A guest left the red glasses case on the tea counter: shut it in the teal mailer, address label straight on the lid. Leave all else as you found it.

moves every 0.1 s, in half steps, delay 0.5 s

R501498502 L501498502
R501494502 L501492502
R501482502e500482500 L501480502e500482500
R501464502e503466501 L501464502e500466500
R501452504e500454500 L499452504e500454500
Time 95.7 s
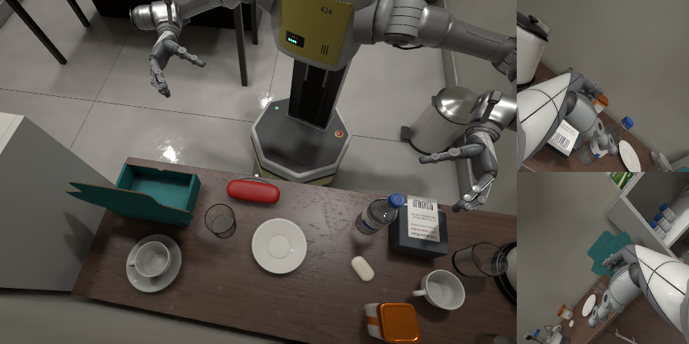C565 R446642388570510429428504430104t509490633i525612635m507613635r489613631e412685511 L599647311409521465465505593104t509510633i525388635m506387635r489387631e689659417

R499446504e495450497 L499446504e501452497
R499450503e495454497 L501450502e501456497
R501456502e499458498 L500456500e499460498
R501458502e500460500 L501458502e500460500
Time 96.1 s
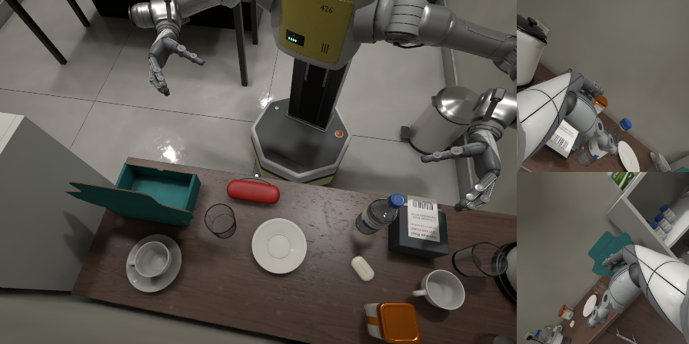C565 R446638388570510429428504430104t509490633i525612635m507613635r489613631e411681511 L599643311409521465465505593104t509510633i525388635m506387635r489387631e689655417

R501462502e503464501 L501462502e501462502
R501478502e508474504 L501476502e499470503
R501492502 L501492502
hold
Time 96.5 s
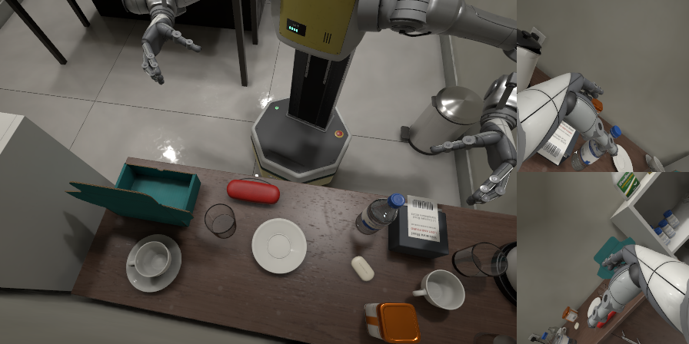C565 R446627388570511429428504430104t509490633i525612635m507613635r489613631e411671510 L598632311409521465465505593104t509510633i525388635m506387635r489387631e689645416

hold
hold
hold
B501497501
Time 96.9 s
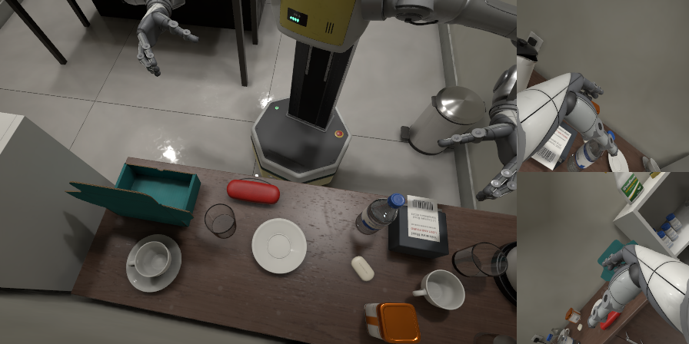C565 R446622388570510429428504430104t509490633i525612635m507613635r489613631e412665511 L599627311409521465465505593104t509510633i525388635m506387635r489387631e689639417

B505490505
B510479510
B515467515
B520458520
B523451524
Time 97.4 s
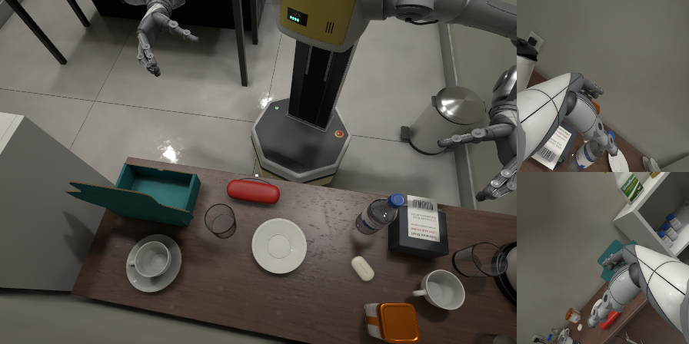C565 R446622388570511429428504430104t509490633i525612635m507613635r489613631e411666511 L599627311409521465465505593104t509510633i525388635m506387635r489387631e689639417

B526446526
B527443527
B528443527
B527445526
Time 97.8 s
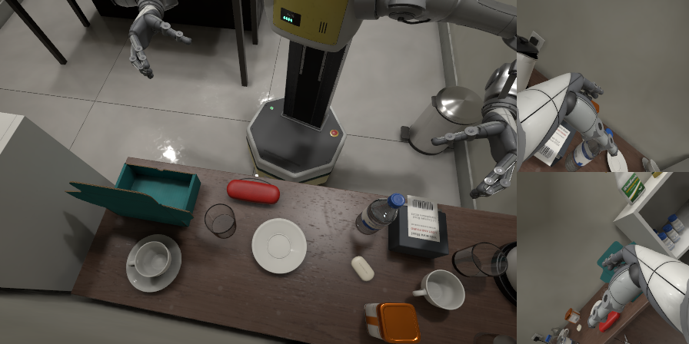C565 R437622385572511431431504428104t509490633i525612635m507613635r489613631e395666506 L593627314410521461462505592104t509510633i525388635m506387635r489387631e677639424

B524449525
B521455522
B517463517
B512473512
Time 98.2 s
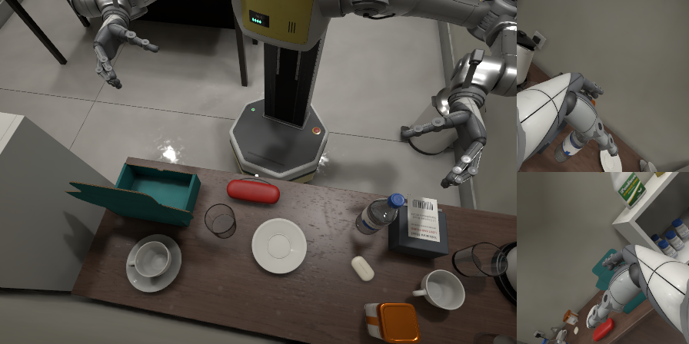C565 R417622378577511437437504423104t509490633i525612635m507613635r489613631e366666494 L578627319413521454454505589104t509510633i525388635m506387635r489387631e653639435

B507485508
hold
hold
hold
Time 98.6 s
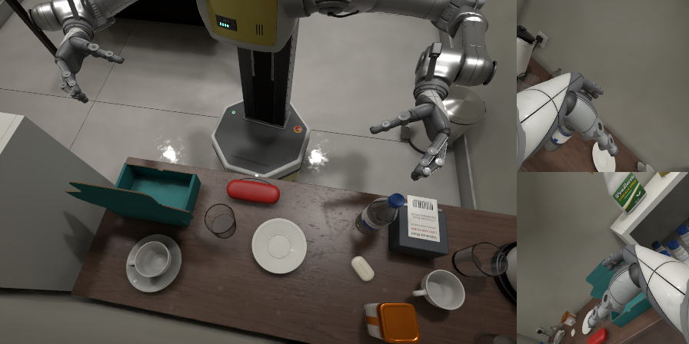C565 R400622369582510443443504418104t509490633i525612635m507613635r489613631e343665483 L564627322417521448448505585104t509510633i525388635m506387635r489387631e633639443

hold
hold
hold
hold
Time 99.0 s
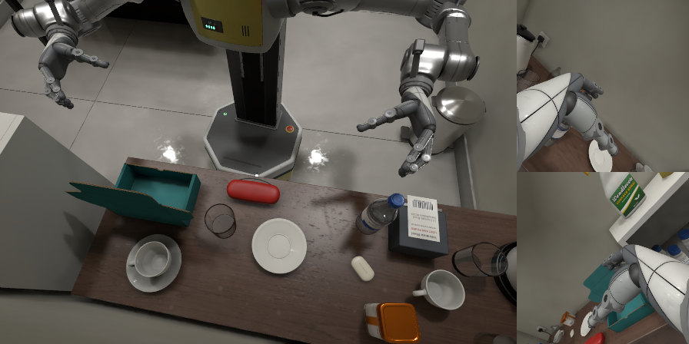C565 R396622367583510445444504417104t509490633i525612635m507613635r489613631e338665480 L561627323418521447446505584104t509510633i525388635m506387635r489387631e629639445

L501498504
hold
hold
R498504494504496513500t500502501i500498501m500497500r500497500 L475510501501506489500t500497501i500503501m500503500r500503500
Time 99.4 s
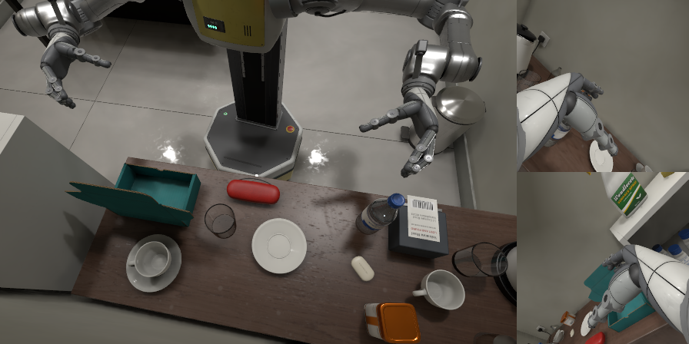C565 R396622367583511445444504417104t509490633i525612635m507613635r489613631e338666480 L562627323418521447447505584104t509510633i525388635m506387635r489387631e629639444

R498508488511492528500t501506501i500494501m500494500r500494500 L448524501504512478500t501494501i500506501m500506500r500506500
R498512480516490539500t501509500i500491500m500491500r500491500 L425534500505516469500t501491500i500509500m500509500r500509500
R499514477519488548500t502510500i500492499m500490500r500490500 L410540501506520465500t501496500i500509500m500505500r500505500
R499514475520486552500t502510500m500489500r500489500 L403544503506524460500t500498499i500502499m500505500r500505500
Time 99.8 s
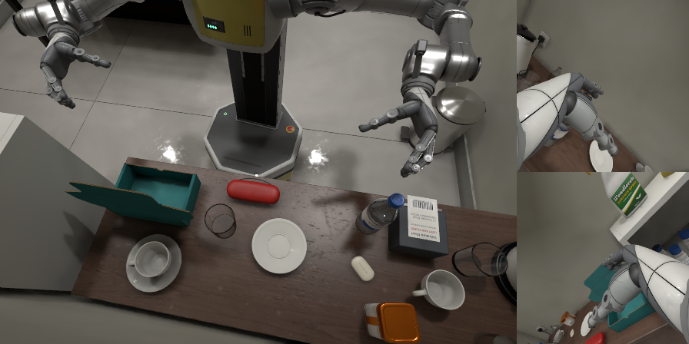C565 R397622367583511445444504417104t509490633i525612635m507613635r489613631e338666480 L562627323418521447446505584104t509510633i525388635m506387635r489387631e629639445

R501514475520486552500t502510500i500495499m500489500r500489500 L399546504508524460500m500501500r500504500e499422396
R501514475519486553500t502511500i500493500m500489500r500489500 L398546502508522458500t500489501i500504501m500503500r500503500
R501514475518486551500t502511500i500490500m500489500r500489500 L403544503506522460500t500498500i500502500m500501500
R500512481514490540500t502511500i500489500m500489500r500489500 L426532504505518469500t500493501i500504501m500502500e469378399
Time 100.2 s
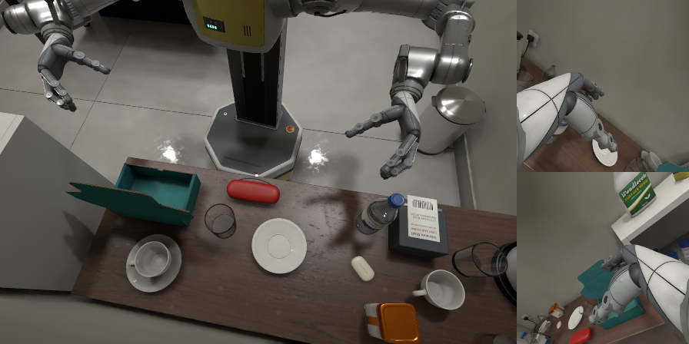C565 R396625364581534452449499414090t510498634i525603637m506605635r489605631e330650474 L549634323418536455456511589090t510502634i525396636m506395635r489394631e631634433

R501508489511494528500t502510500i500489500m500489500r500489500 L451520503504512478500t500503499i500499499e468412424
R500504494508494520500t501509500i500489500m500489500r500489500 L464514505503508482500e475470441
R504504492507494521500t501509500i500489500m500489500r500490500 L468514504502508485500e484524448
R505506490507494521500t501508500i500489500m500495500r500495500 L463518501503510484500t500501500e482566443
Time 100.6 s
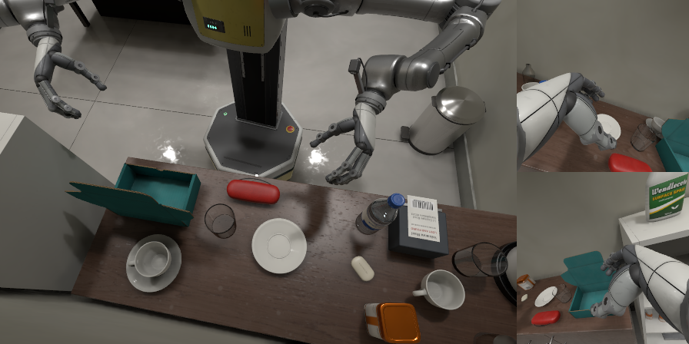C565 R396631358565569468460495408067t512511634i525595635m506591635r489591631e325631460 L527645324427562472477516596082t511497634i525399636m506398635r489398631e628615409

R503512476511492530500t500502500i500495500m500496500r500496500 L439530500505514475500e461614409
R500520458517488543500t500502500i500496500 L413540502506520467500e428628376
R494526435520486550500i500499500r500499500 L398552500507522462500
R487532416517488549500t501512498i500493499m500496499 L402560501505522463500
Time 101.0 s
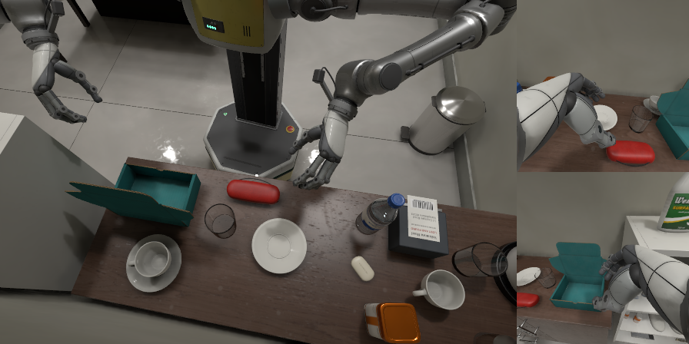C565 R395633355550583478467495406041t514523634i525581635m506577635r489577631e326626451 L517651324436574479488517598083t511498634i525400635m506399635r489398631e623607395

R479528404511492534500t500501500i500499500m500500499 L430570505504518472500
R472522398506494519500m500501500e538508421 L464580507500510481500
R471518400501498510500t499496501e536516434 L487574506499504490500
R472518402498500507500e535518443 L497558503501502496500
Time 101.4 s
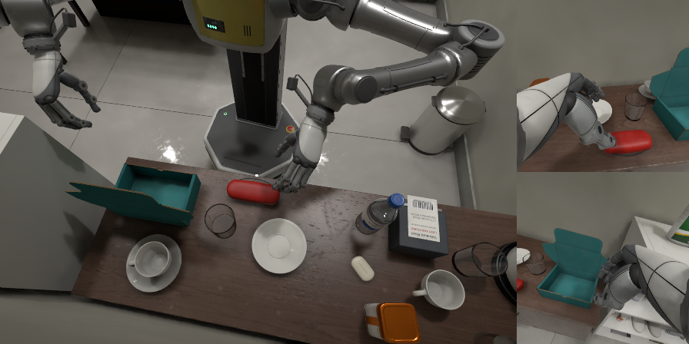C565 R395638349528596490475497403029t515527634i525573635m506572635r489572631e330621432 L502660324450586489502514599083t511499634i525399635m506399635r489398631e610631372

R474514418 L501534502
R481512439499500503500
R487506466
R495500489
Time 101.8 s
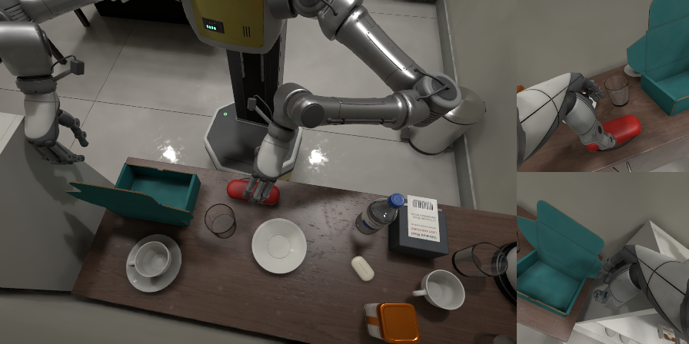C565 R388644327506600500481502402025t515530634i525571635m506571635r489572631e338621414 L490677325467594496516509598083t511499634i525399635m506399635r489398631e597643362

L501498504
hold
hold
hold
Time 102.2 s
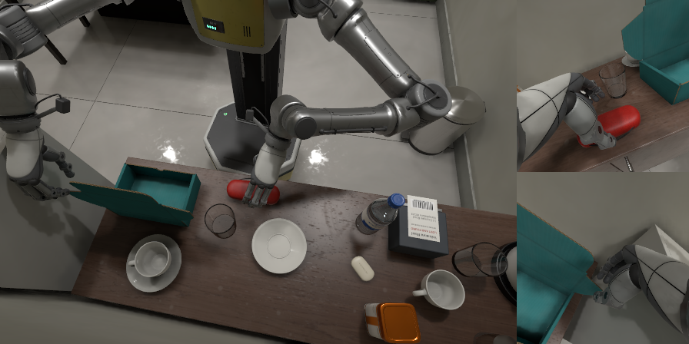C565 R384647311503600501482502402026t515530634i525572635m506572635r489573631e343622406 L490683325468595497516509598083t511499634i525399635m506399635r489398631e597645363

hold
L501496502
R501496504
hold
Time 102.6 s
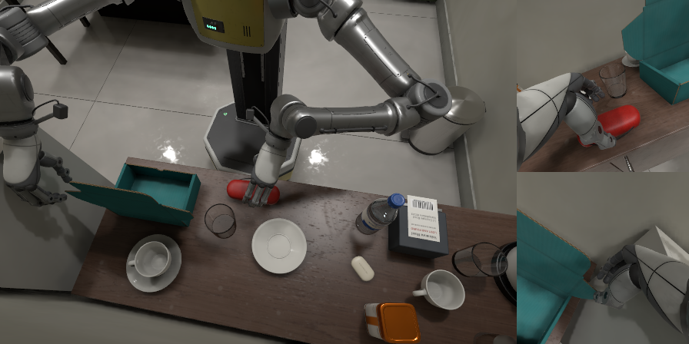C565 R383648310503600500482501402026t515530634i525572635m506572635r489572631e343622407 L490683325468595497516509598083t511499634i525399635m506399635r489398631e597645363

hold
L499498503
L501504502500502500500
L503520501500506500500
L504534499500508500500
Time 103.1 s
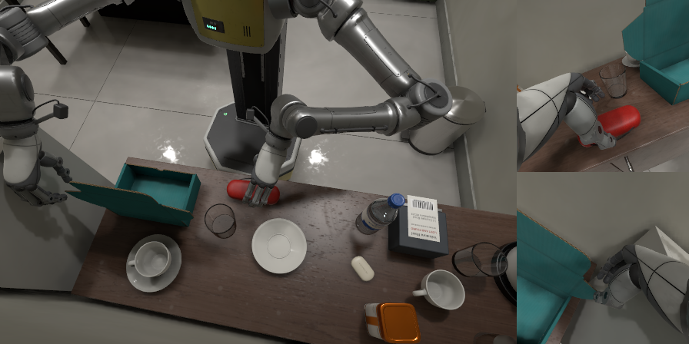C565 R383647310503600500481501402026t515530634i525572635m506572635r489572631e343622407 L490683325468595497516509598083t511499634i525399635m506399635r489398631e597645363

L504536499
L503536501t501497500i500505500m500503500r500503500
L501536502t501495500i500507500m500505500r500505500
R499498503 L499528503t501494500i500507500m500505500r500505500
Lt501494500i500507500m500505500r500505500
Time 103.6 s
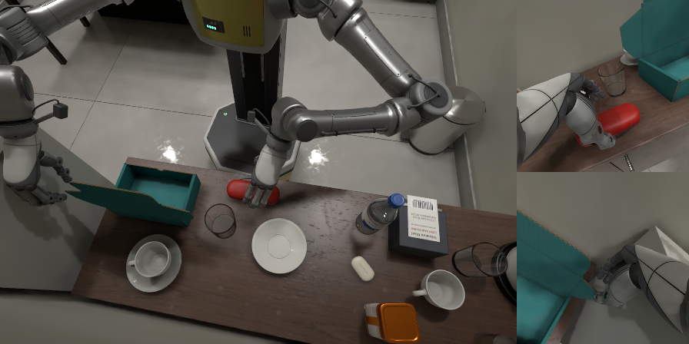C565 R383647310503600500481501402026t515530634i525572635m506572635r489572631e343622407 L490687325468595498520508598083t511499634i525399635m506399635r489398631e598646364

L501502502t501495500i500506500m500505500r500505500
Lt501495500i500506500m500505500r500505500
Lt501495500i500506500m500505500r500505500
Lt500499500i500501500m500505500r500505500
